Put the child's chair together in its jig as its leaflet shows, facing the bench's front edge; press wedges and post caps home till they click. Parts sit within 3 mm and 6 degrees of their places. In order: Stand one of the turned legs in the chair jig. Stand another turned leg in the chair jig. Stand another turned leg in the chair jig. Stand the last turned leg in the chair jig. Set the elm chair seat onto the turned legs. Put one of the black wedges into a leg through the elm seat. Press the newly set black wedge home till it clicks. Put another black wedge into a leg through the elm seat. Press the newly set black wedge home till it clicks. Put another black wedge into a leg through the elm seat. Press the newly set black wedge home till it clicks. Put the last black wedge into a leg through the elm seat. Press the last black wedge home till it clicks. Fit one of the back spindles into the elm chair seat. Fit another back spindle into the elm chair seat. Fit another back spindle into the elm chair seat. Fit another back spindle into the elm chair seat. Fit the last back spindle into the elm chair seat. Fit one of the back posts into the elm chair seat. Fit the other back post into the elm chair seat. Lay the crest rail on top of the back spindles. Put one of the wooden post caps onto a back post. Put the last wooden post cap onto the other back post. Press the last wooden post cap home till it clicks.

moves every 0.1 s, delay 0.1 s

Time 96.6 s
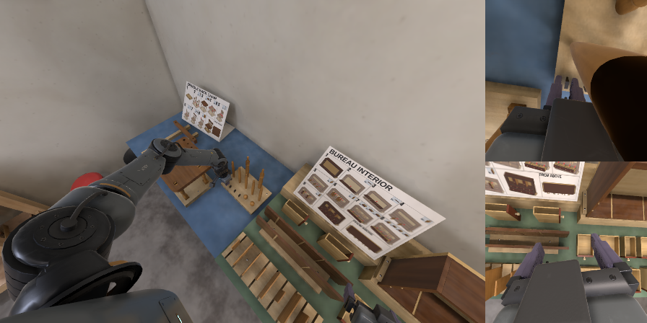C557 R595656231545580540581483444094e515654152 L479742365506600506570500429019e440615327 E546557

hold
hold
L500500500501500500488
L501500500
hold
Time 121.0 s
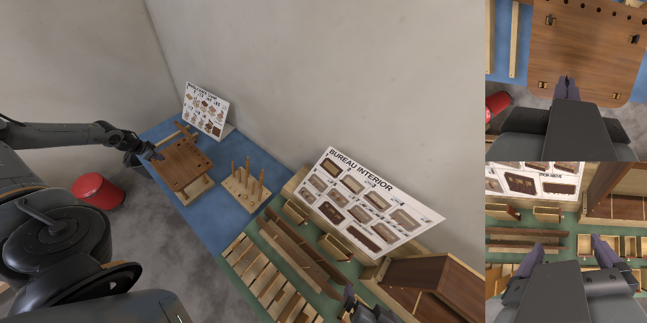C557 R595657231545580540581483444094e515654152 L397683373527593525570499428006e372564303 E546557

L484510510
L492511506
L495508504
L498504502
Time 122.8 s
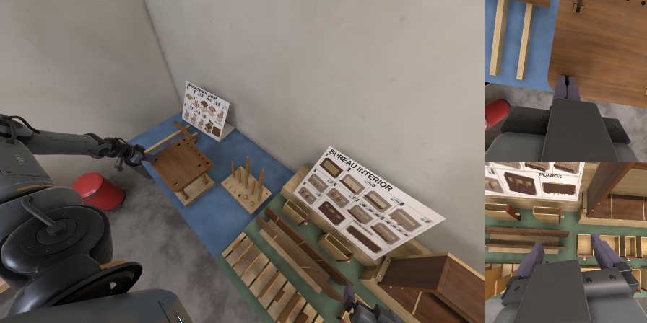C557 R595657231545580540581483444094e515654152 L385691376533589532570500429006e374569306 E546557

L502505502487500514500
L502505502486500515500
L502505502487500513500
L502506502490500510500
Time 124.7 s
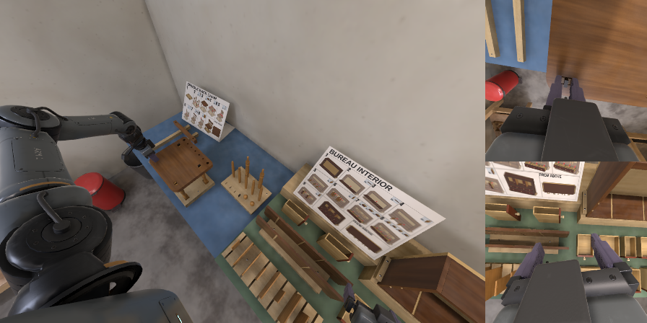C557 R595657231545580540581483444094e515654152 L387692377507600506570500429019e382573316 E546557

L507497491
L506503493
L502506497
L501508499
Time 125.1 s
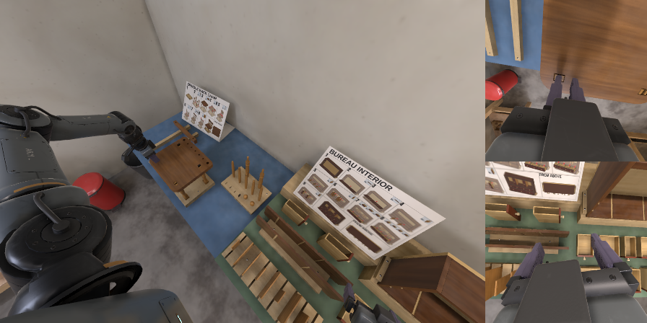C557 R595657231545580540581483444094e515654152 L389692374507600506570500429019e380571314 E546557

L501509498
L502511496
L503513495
L503514495
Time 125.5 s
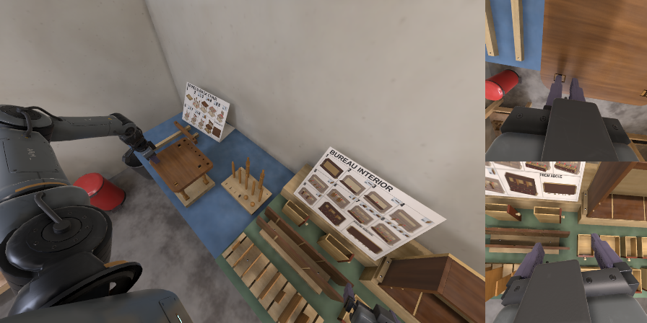C557 R595657232545580540581483444094e515654151 L389692374506600507570501429018e380571314 E546557

L503512495
L503505496
L502498499
L501497500
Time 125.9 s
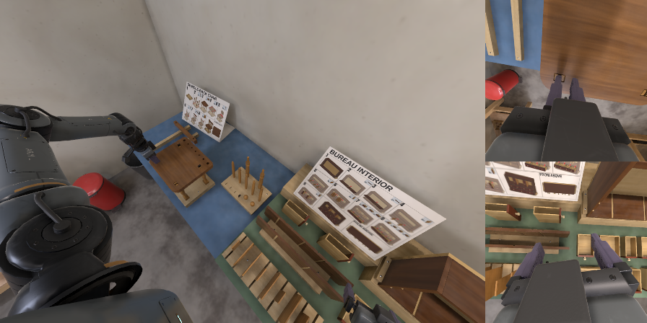C557 R595657231545580540581483444094e515654151 L389692374506600507570501429019e380571314 E546557

hold
L500499501
hold
L501501500
L501506499
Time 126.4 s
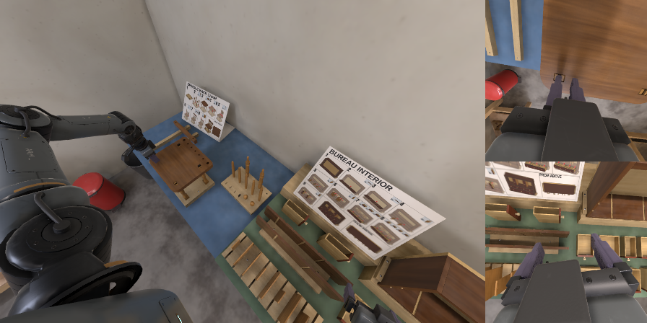C557 R595656231545580540581483444094e515654152 L389691374507600506570500429019e380571314 E546557

L501511498
L501510498
L502510496
hold
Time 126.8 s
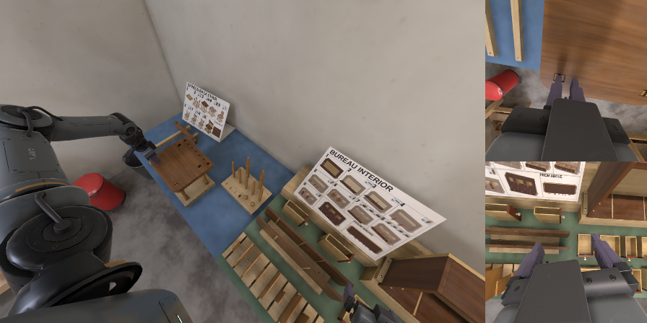C557 R595657232545580540581483444094e515654151 L389692374506600507570501429018e381571314 E546557

hold
hold
L503513495
L503516494
L503517494
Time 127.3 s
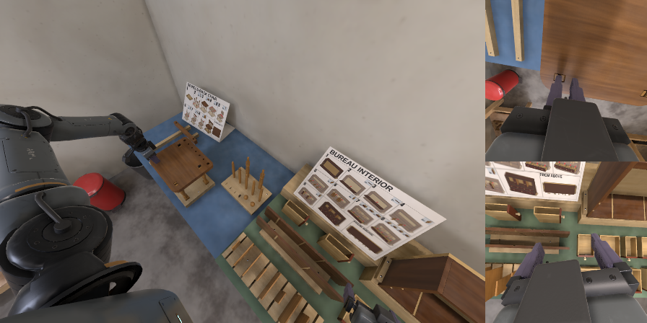C557 R595657232545580540581483444094e515654151 L389692374506600508570501429018e380571314 E546557

hold
L504516494
hold
hold
L503506496
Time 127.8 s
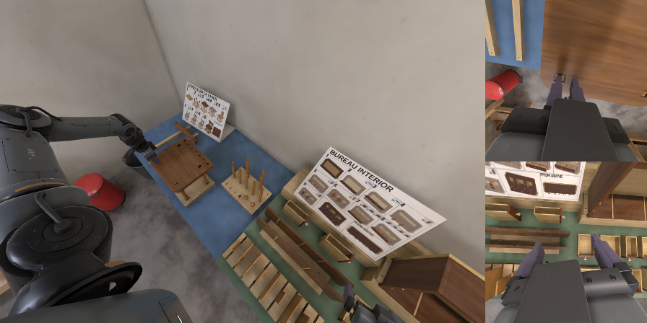C557 R595657232545580540581483444094e515654151 L389692374506600508570502429018e380571313 E546557

L502498498
L501497501
hold
L500499500
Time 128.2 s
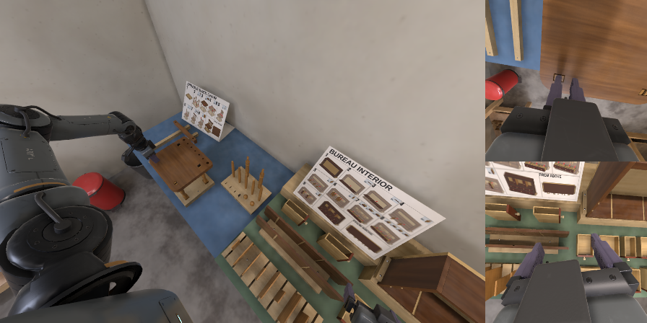C557 R595656231545580540581483444094e515654152 L389691374506600506570500429019e380571314 E546557

hold
hold
hold
L509494496500500500495
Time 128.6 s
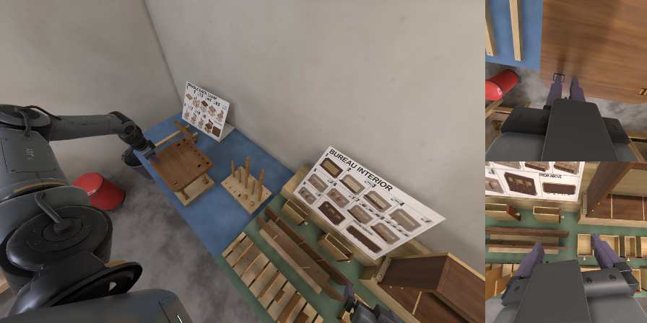C557 R595656231545580540581483444094e515654152 L389691374507600506570500429019e380571314 E546557

L520488491
L536490484
L551495477e494499495
L559498473
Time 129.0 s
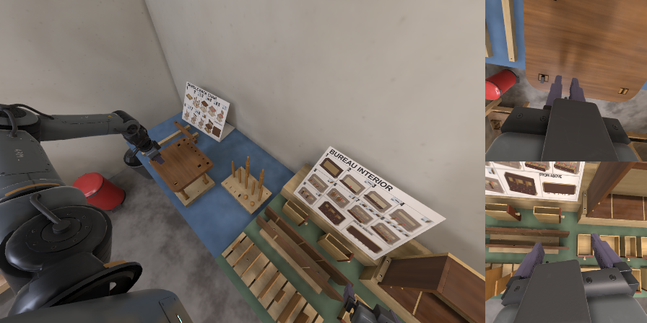C557 R595657231545580540581483444094e515654152 L401687369506600506570500429015e378568311 E546557

L559497473
L558497472
L559497473
L559498473
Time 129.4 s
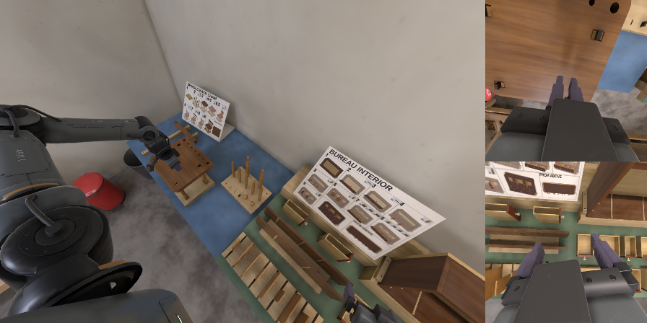C557 R595657231545580540581483444094e515654152 L427686357506600507570500429014e379570312 E546557

L559498472
L558497473
L559497473
L559499474
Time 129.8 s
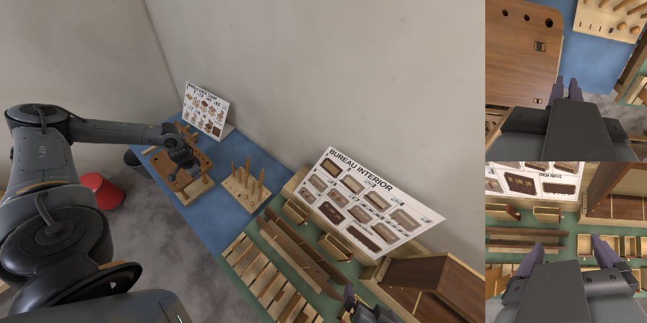C557 R595657231545580540581483444094e515654152 L453685345507600507570500429014e387575320 E546557

L559503476e543519525
L557515482e550522524
L554528491e554526520
L545541499e552529513
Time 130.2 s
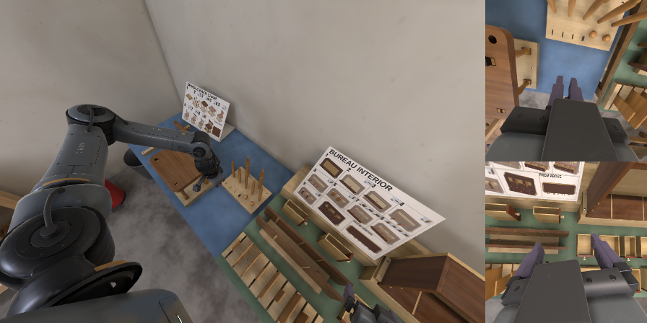C557 R595657231545580540581482444094e515654151 L478689336507600506570500429014e405584330 E546557

L537550508e548529507
L531554513e544531501
L527556514e540533496
L521556513e537533492
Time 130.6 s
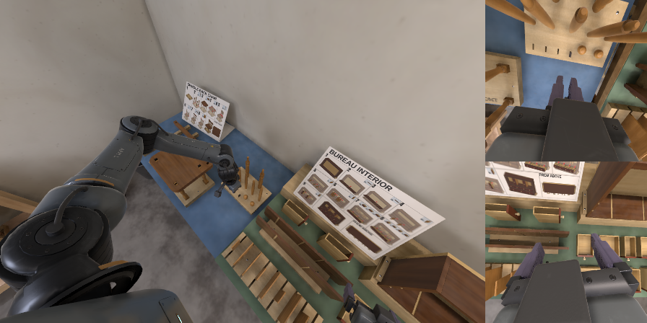C557 R595657231545580540581482444094e515654151 L495711340506600506570500429014e427597334 E546557

L514554510e534530490
L507542507
L502527504
L499513503
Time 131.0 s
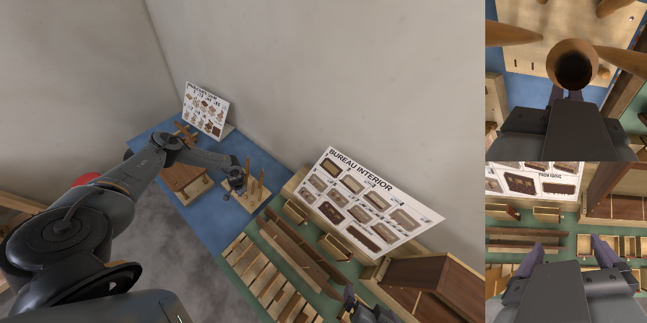C557 R595656231545580540581482444094e515654152 L501732343506600506570500429014e442610330 E546557

hold
hold
L500500500
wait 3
L500509500
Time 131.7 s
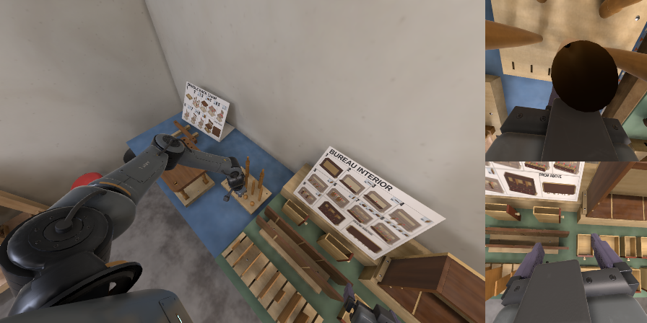C557 R595657231545580540581483444094e515654152 L500734343507600506570500429014e443612329 E546557

L500518500
L501520499500500501500
L501516499
L500508501
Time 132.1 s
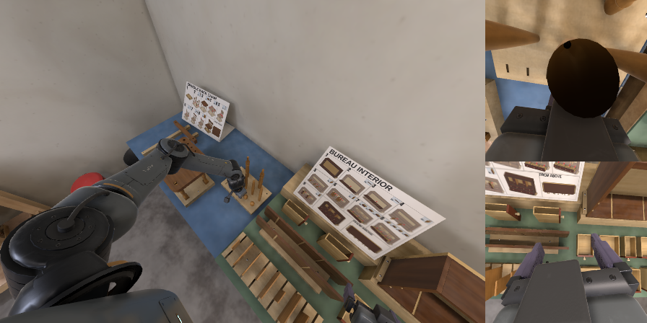C557 R595657231545580540581483444094e515654152 L500740343506600506570500429014e447615327 E546557

L499502501
hold
hold
hold
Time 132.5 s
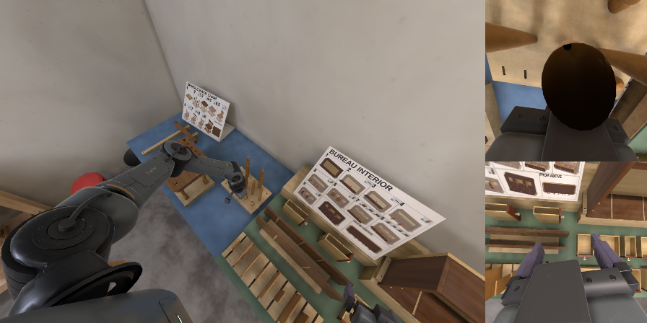C557 R595657231545580540581483444094e515654152 L501742343506600506570500429014e448617326 E546557

hold
L500500500500500500493
hold
hold
hold
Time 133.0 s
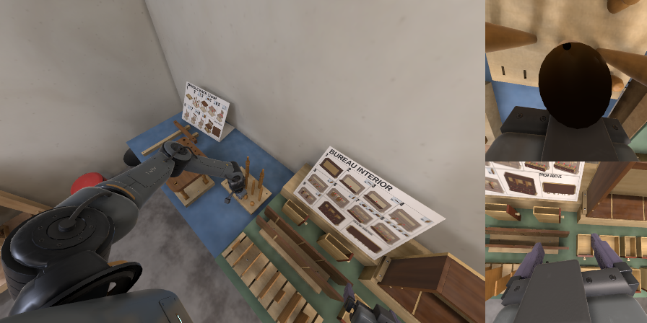C557 R595657231545580540581483444094e515654152 L501742343506600506570500429006e448617326 E546557

hold
hold
L500486500500500500497
L499470499
L496455499e476472516
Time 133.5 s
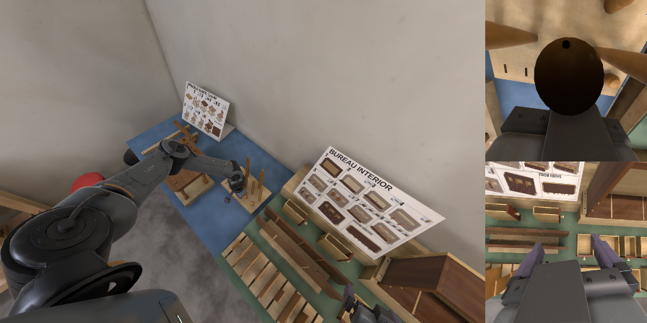C557 R595657231545580540581483444094e515654152 L501737343506600506570500429005e446615327 E546557

L493446496501500499507e470467516
L486442492502500498500e461465513
L479443489503500496500
L474444487504500495500
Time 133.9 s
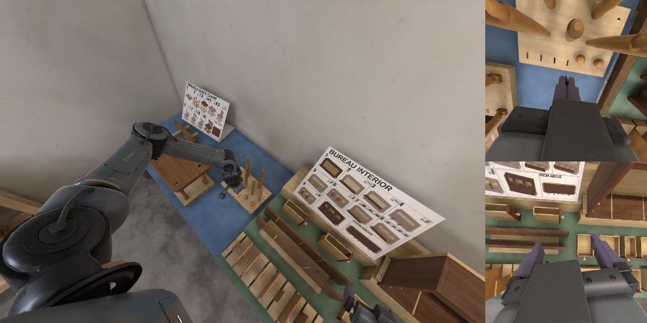C557 R595657231545580540581483444094e514654152 L496714340509599509570501429006e433602333 E546557

L472445487504500495500
L468449489505500495500
L461455491505500495500
L450467496504500496500
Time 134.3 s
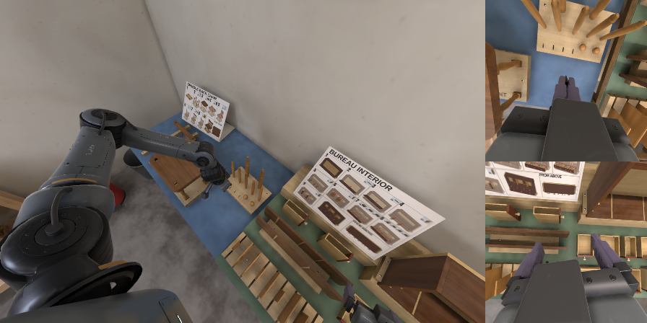C557 R595657231545580540581483444094e514654152 L483690335517597517570500429006e409588331 E546557

L443480501503501496500
L439492505503500497500
L437499507503500497500
L437502508503500497500e462469459
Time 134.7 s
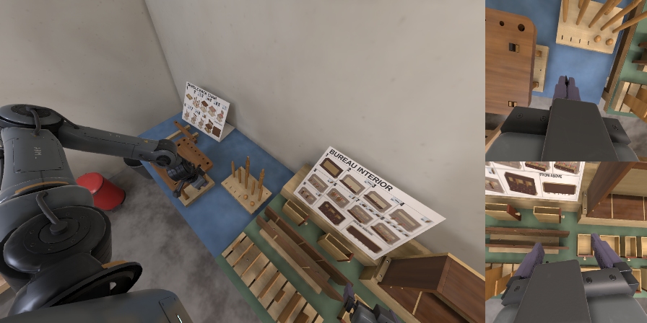C557 R595657231545580540581483444094e514654152 L458683336521595522570501429006e384573317 E546557

L438502508503500497500
L443502508503500497500
L450504508502500498500
L465508508
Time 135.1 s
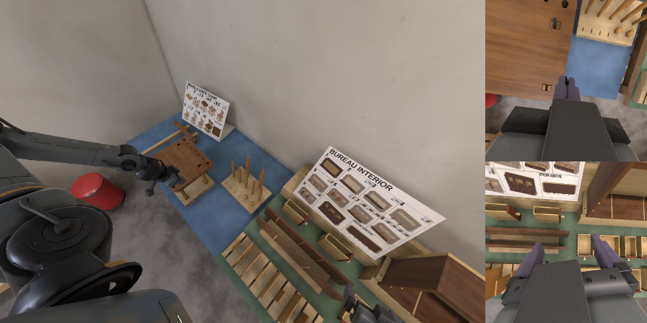C557 R595656231545580540581483444094e514654152 L432683340525593526570501428006e371561301 E546557

L479511507501500499500
L490511505
L495509503
L498505502
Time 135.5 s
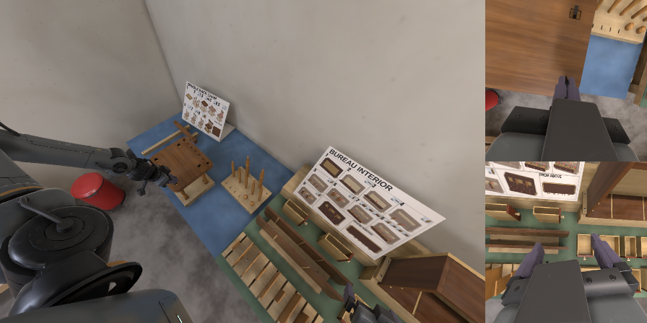C557 R595656231545580540581483444094e515654152 L423688342527593527570500428006e370559300 E546557

hold
hold
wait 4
L497502497504500495500
L495503495508500491500
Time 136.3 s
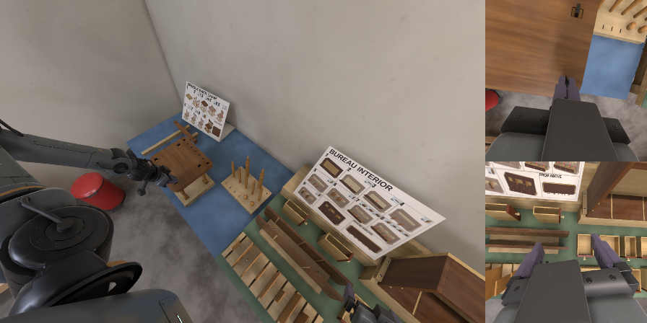C557 R595656231545580540581483444094e515654152 L423689342527593527570501428006e371560301 E546557

L494504494506500493500
L496505496
L497504498500500500500
L497502498498500502500
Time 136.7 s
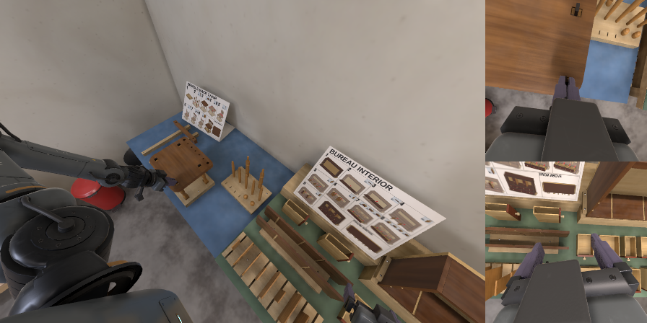C557 R595656231545580540581483444094e515654152 L421690340535588533570500428006e370560300 E546557

L499502498494500507500
L501503501489500511500
L502505502487500514500
L502505502486500515500
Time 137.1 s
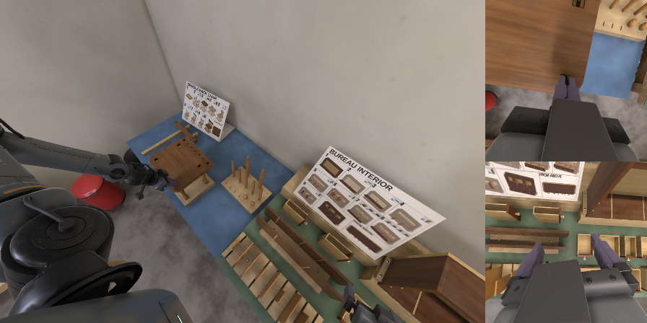C557 R595656231545580540581483444094e515654152 L420692340526593525570499428006e371561302 E546557

L502505502487500513500
L502505502490500511500
hold
L501501501498500502500
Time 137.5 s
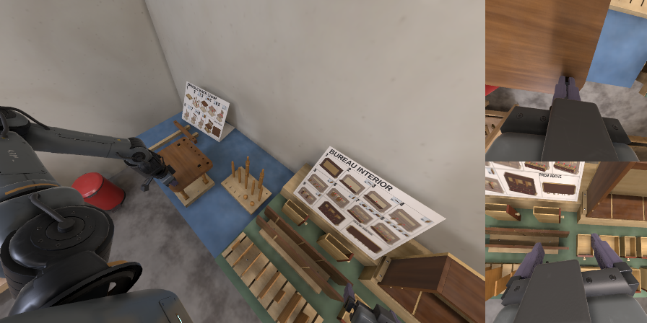C557 R595656231545580540581483444094e515654152 L421694341508599507570500428006e376566309 E546557

hold
hold
L500500500501500500513
hold
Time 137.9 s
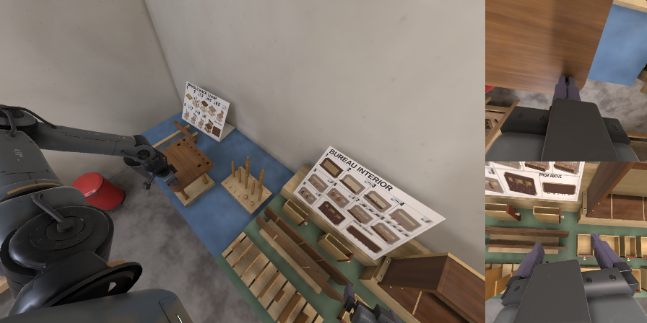C557 R595656231545580540581483444094e515654152 L421694341506600505570500428006e377567310 E546557

hold
hold
hold
hold
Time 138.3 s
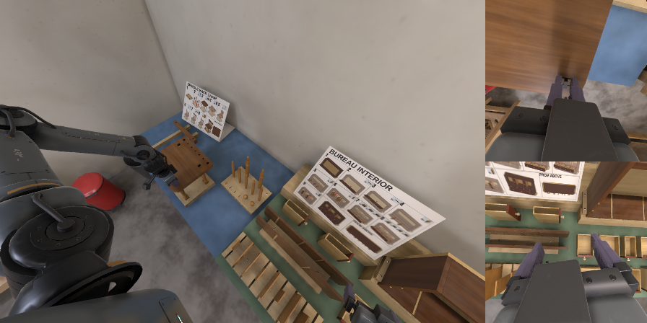C557 R595656231545580540581483444094e515654152 L421694341506600506570500428019e377567310 E546557

hold
hold
L500494500
L501488499
L505490496
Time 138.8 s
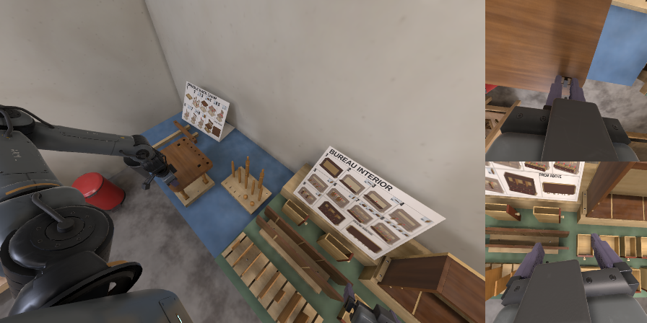C557 R595656231545580540581483444094e515654152 L421692341506600506570500428019e377566310 E546557

L508496492
L506502493
L502506497
L500508499
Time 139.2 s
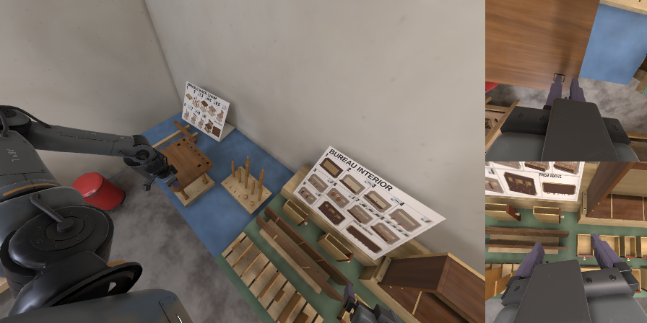C557 R595656231545580540581483444094e515654152 L424691338506600506570500428019e376566309 E546557

L500508498
L501510497
L501512497
hold
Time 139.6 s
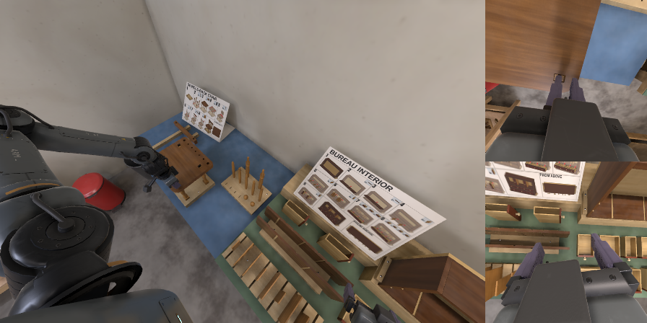C557 R595657232545580540581483444094e515654152 L424692338505600507570501428019e377566310 E546557

hold
L501504498
L501497500
L500496501
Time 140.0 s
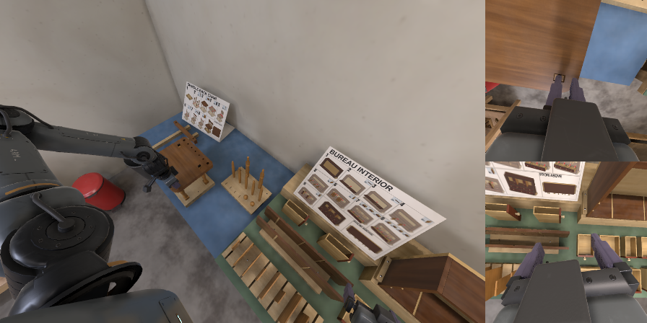C557 R595657231545580540581483444094e515654152 L424692338505600507570501428019e377566310 E546557

L499497502
hold
hold
L508491503501500499511e496502496
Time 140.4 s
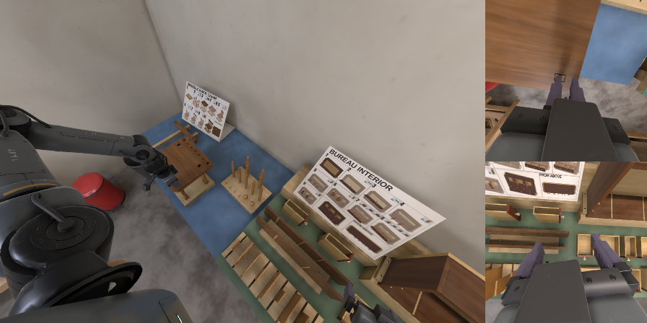C557 R595656231545580540581483444094e515654152 L424691339506600506570500428019e376566309 E546557

L517482508502500498500e497499496
L532479516504500496500e501502502
L544480521505500494500
L553478525507500492500
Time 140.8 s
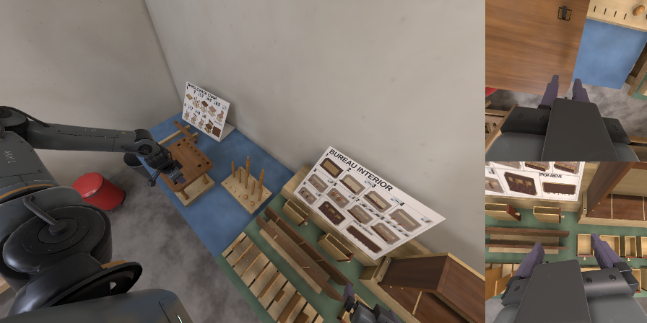C557 R595657231545580540581483444094e515654152 L434684344511599511570500428030e376567309 E546557

L554479526507500493500
L554482527507500493500
L555489528506500493500
L554500529506500494500
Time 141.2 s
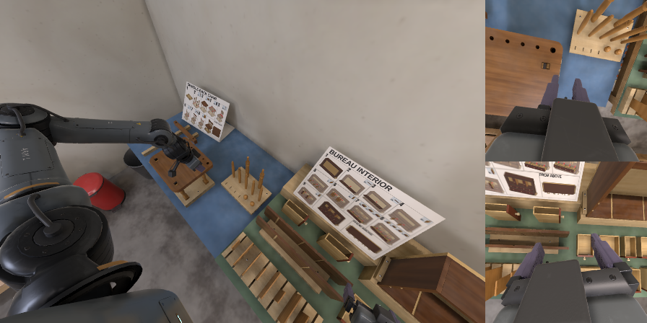C557 R595657231545580540581483444094e515654151 L457676355521595521570500428030e382571315 E546557

L552511528505500496500
L546525526503500497500
L540536523
L533542520
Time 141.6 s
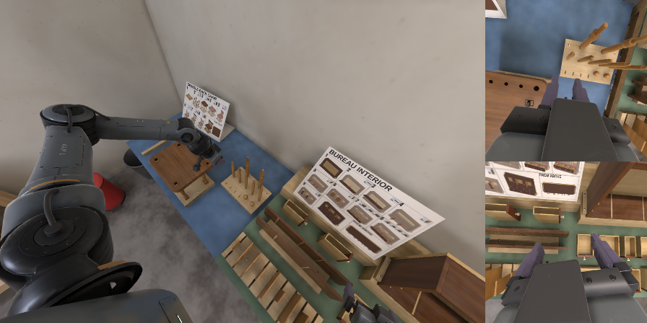C557 R595657231545580540581482444094e515654151 L479683368527593526570500428030e396580326 E546557

L527542518
L519538514e533521509
L512533511
L507526509
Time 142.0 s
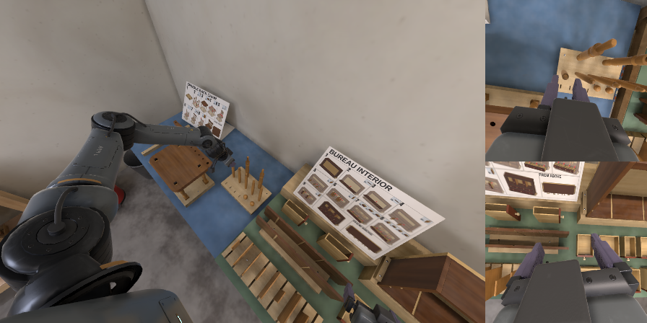C557 R595656231545580540581482444094e515654151 L491700375527593526570500428030e413591332 E546557

L504521505
L502511502
hold
L499500501
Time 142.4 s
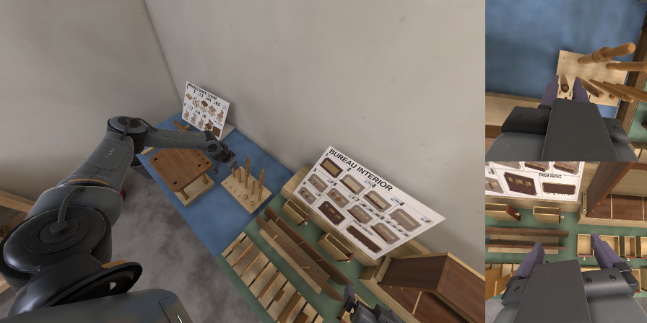C557 R595656231545580540581482444094e515654152 L492707377527593526570500428030e420596333 E546557

hold
hold
L500500500500500500470
hold
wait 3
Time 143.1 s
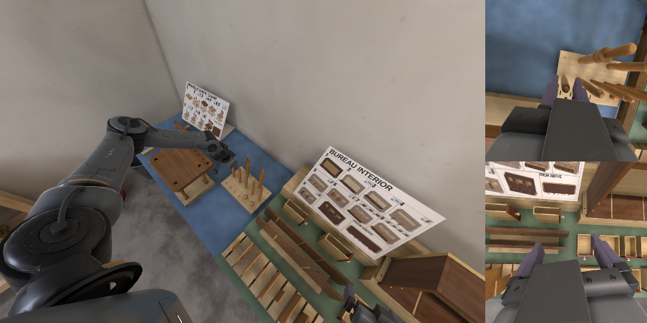C557 R595656231545580540581483444094e515654152 L492707377527593526570500428030e420596333 E546557

hold
hold
hold
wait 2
L500487500
